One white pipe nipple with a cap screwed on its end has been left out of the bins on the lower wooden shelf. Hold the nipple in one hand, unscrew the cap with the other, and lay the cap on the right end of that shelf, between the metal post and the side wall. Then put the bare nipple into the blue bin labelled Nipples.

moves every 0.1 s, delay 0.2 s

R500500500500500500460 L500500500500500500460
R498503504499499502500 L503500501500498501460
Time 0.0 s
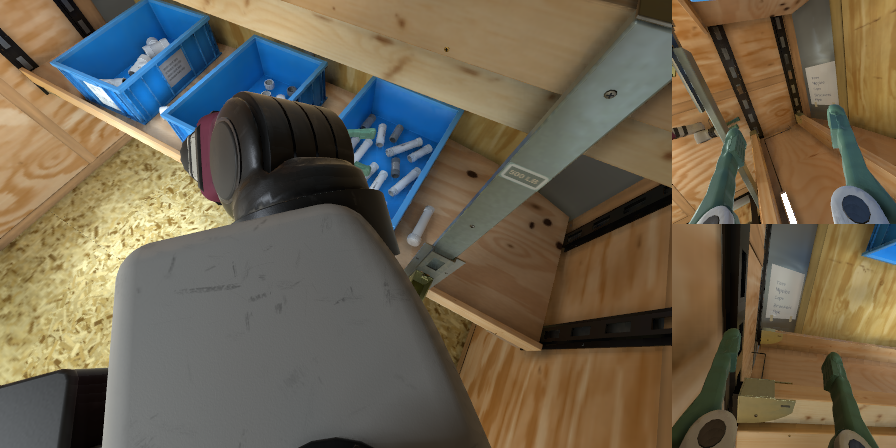C564 R631593256545507589411492545100e556611184 L521633359599507484516500599100e446593323

R494507511498498504500 L507501502499495502460
R490510521497497507500 L512502504498492503500
R488514530495497510500 L517503506497489504500
R487517536493496512500 L521503507496486506460
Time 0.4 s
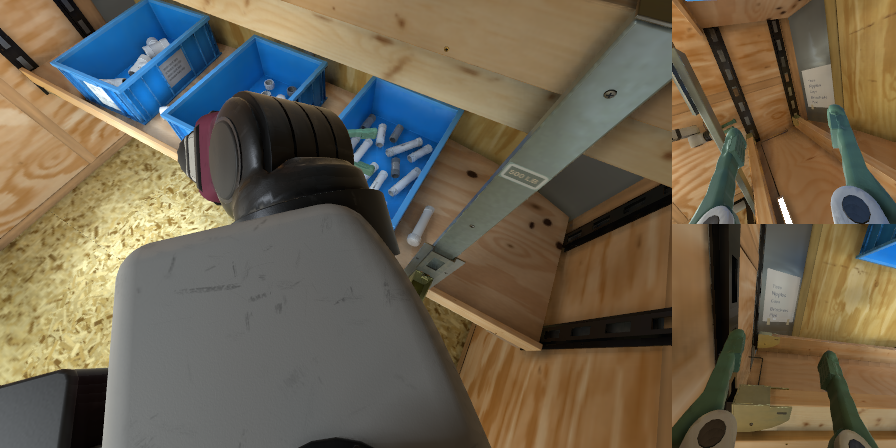C564 R629596262542512590411488543082e556611187 L524633360599510491509502600096e445593322

R487518539492495514500 L523504507496485507460
R487517540491496515500 L525504506495485508468
R486515539490496516500 L527504506494485509500
R485513537490496516500 L527505505493485510500
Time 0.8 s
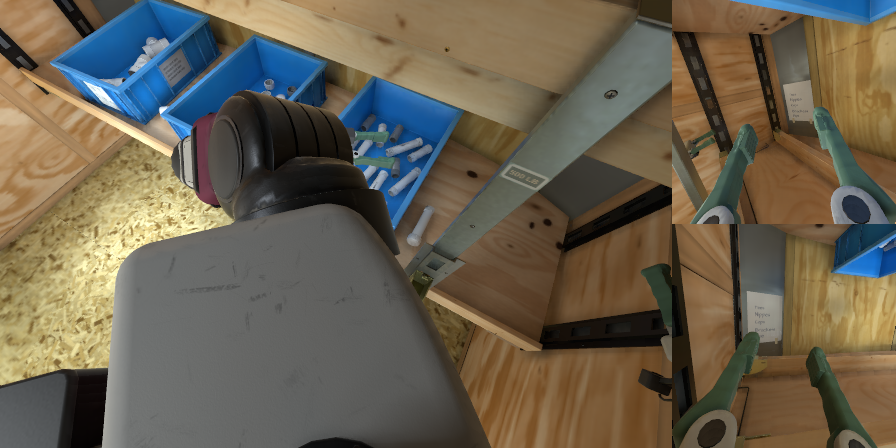C564 R623604278532530590412474540060e558608199 L535635363597519511487509599062e444594319

R485510535490497515500 L527506503492487511500
R486507531491497513500 L526506502492488511500
R487505526492498511500 L524504504493486510500
R489502519493498509500 L523501503493486510500
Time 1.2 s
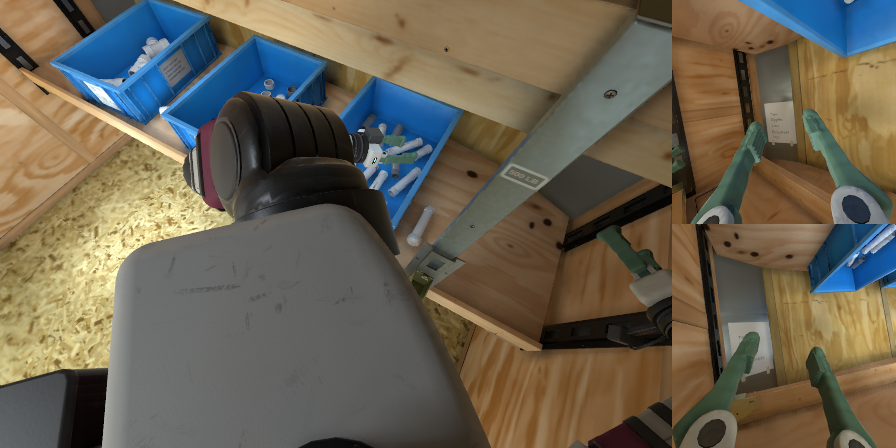C564 R616608294519548585417461541060e562601211 L547637365589536527465516592047e449598318

R492501512495499506500 L522500502493487511500
R495500506497499503500 L522501499492489512500
R498499502 L521500497491490512500
R500499500500500501500 L521499495491491513500
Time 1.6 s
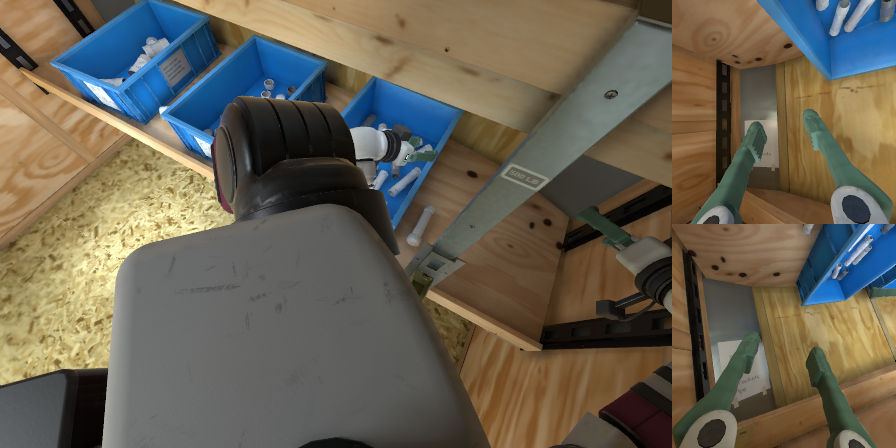C564 R613609301513557581421456543060e564596216 L558637366574555539443519580047e460606319

L520498493491492514500
L519497490490492514500
L518495488490492514500
L516493485490493514500
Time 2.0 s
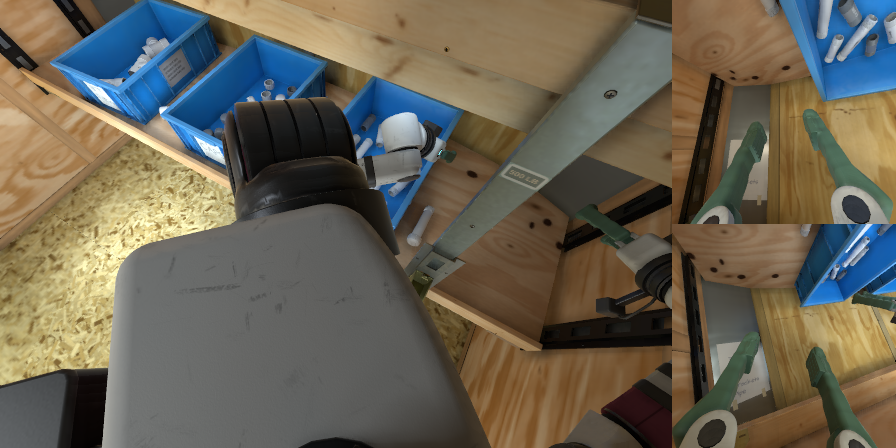C564 R613609301512557581421456543060e565596216 L567636362556574538430517569047e478611320

L514491482490493514500
L511491479491494513500
L508491477492495512500
L505492480493496509500
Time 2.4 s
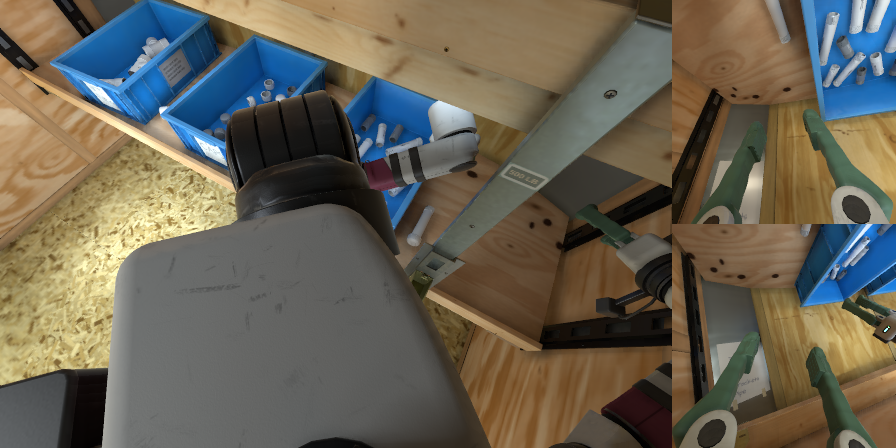C564 R613609301512557581421456543060e565596216 L573633355539587532422513561047e499612319

L503494485495497507500
L501496491498498504500
hold
hold
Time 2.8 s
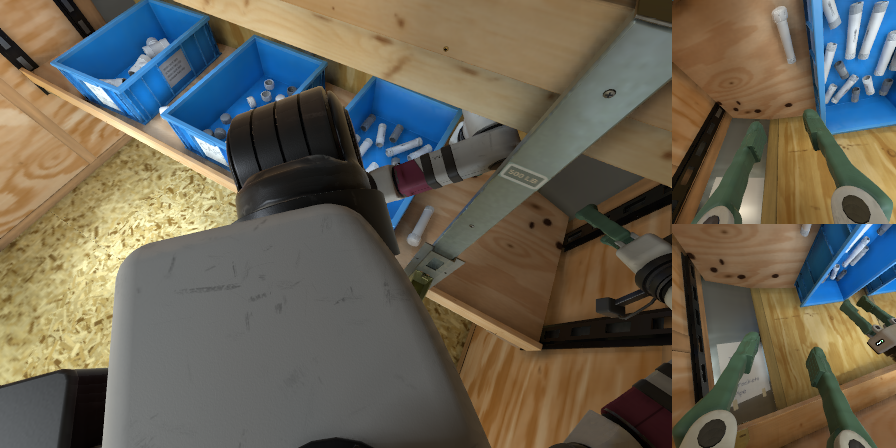C564 R613609301512557581421456543060e565596216 L574630348528592527418508556047e510612316

hold
R500501500 L500501500
R500505500e500505500 L500504500e501504501
R500509500e500509500 L500509500e501508501
R500512500e500513500 L500512500e501512501
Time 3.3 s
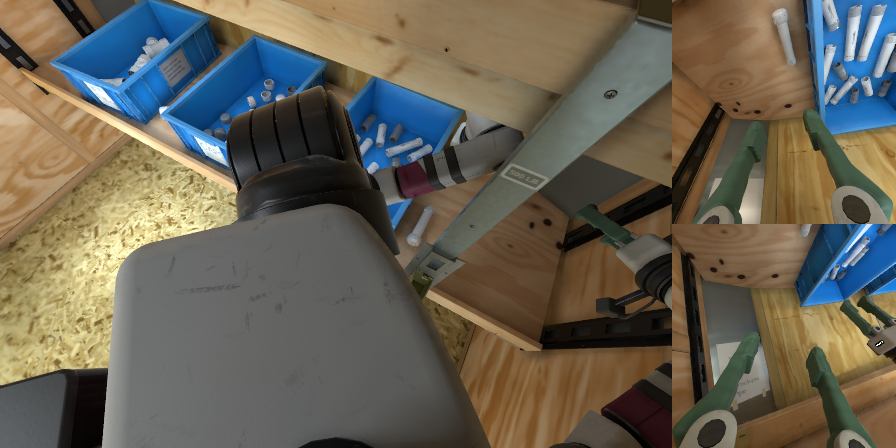C564 R613609301512557581421456543060e565596216 L575630348528592527418508556047e510612316

R500515500e500517500 L500516500e501516501
R500520500e500520500 L500520500e501520501
R500523500e499522500 L500523500e500521500
R500526500e499522500 L500526500e499522498
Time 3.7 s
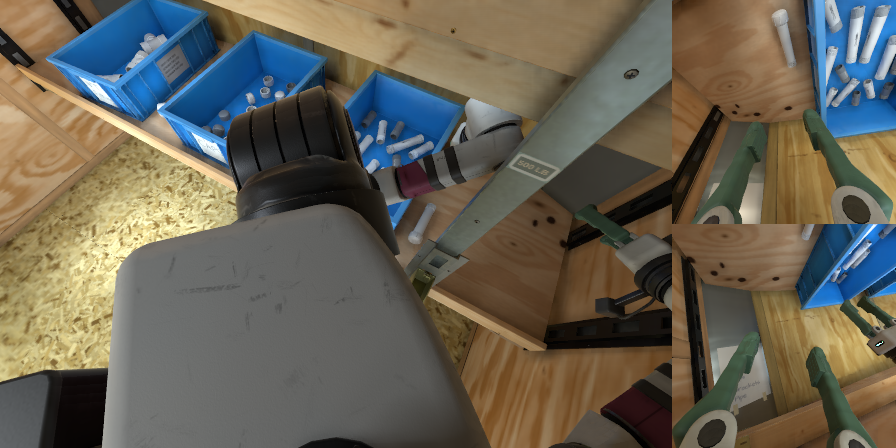C564 R613609301512557581421456543060e565596216 L575630348528592527418508556047e510612316

R500525500e499522500 L500525500e499521499
R500522500e499521500 L500522500e500521499
R500520500e500521500 L499521499e500520500
R500520499e500521500 L499521499e500520500
